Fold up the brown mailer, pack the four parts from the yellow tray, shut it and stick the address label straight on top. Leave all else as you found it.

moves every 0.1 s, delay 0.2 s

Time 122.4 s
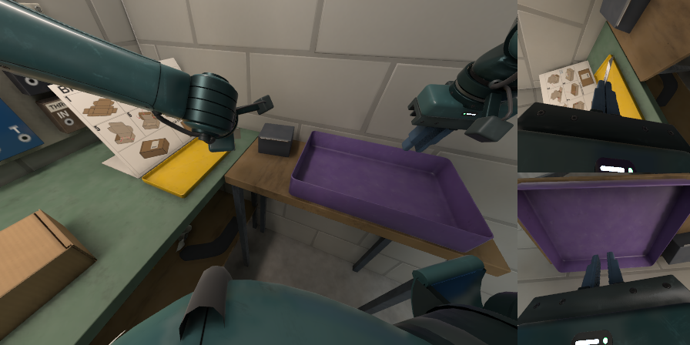C544 R580554324507594534402500521014e628538264 L476554346488557581508582443000e421491274 E487542

L500501500
hold
hold
L500500500
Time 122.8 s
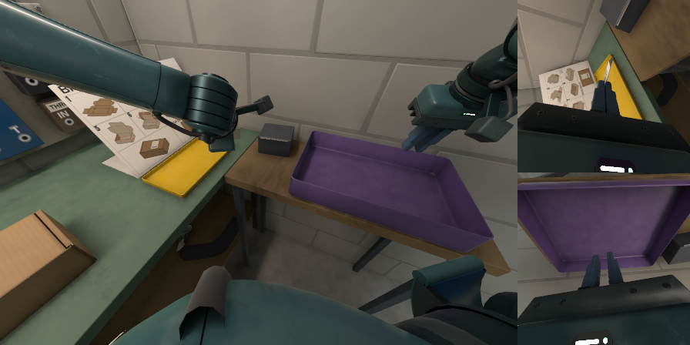C544 R580554324507594534402500521014e628538264 L476554346488557581508582443000e421491274 E487542

hold
B500500502
B500500509
B499501519
B498502530
B498502540
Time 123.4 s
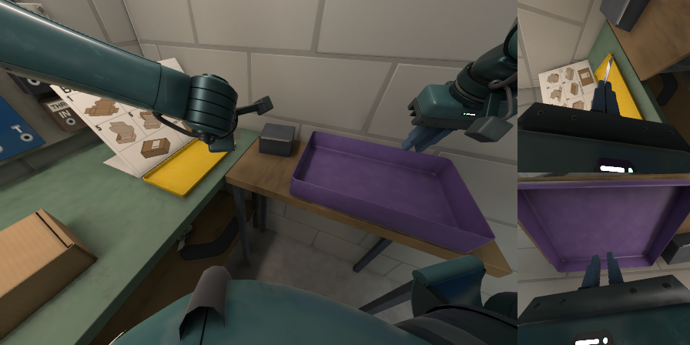C544 R580554324507594534402500521014e628538264 L476554346488557581508582443000e421491274 E487542

B498502548
B498502556
B497503563
B497503570
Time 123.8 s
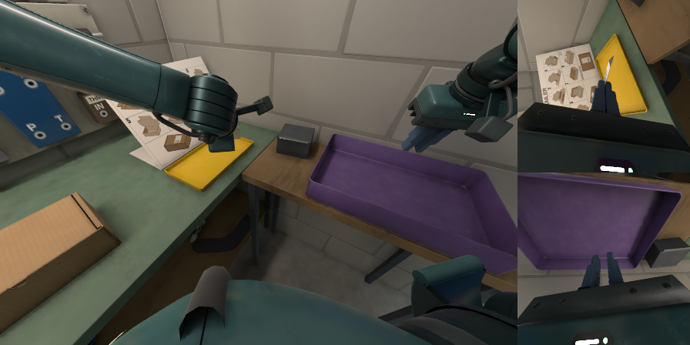C544 R580554324507594534402500521014e628538264 L476554346488557581508582443000e421491274 E487542

B496503574
B496503578
B496504581
B497504581
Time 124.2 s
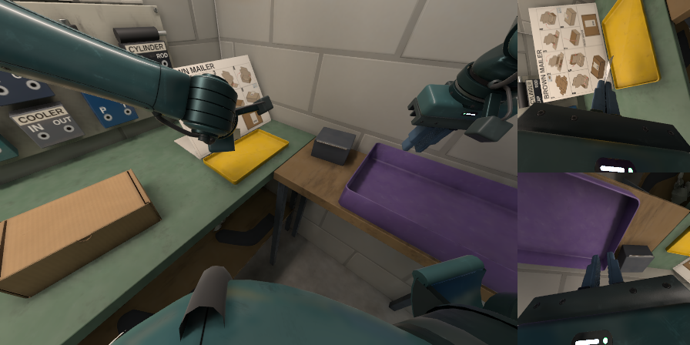C544 R580554324507594534402500521014e628538264 L476554346488557581508582443000e421491274 E487542

B496504580
B496503578
B496503576
B497503573
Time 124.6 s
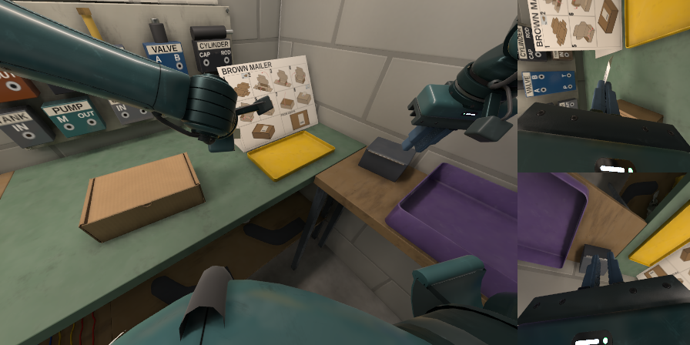C544 R580554324507594534402500521014e628538264 L476555346488557581508582443000e421491274 E487542

B497503567
B497503560
B498502553
B498502543
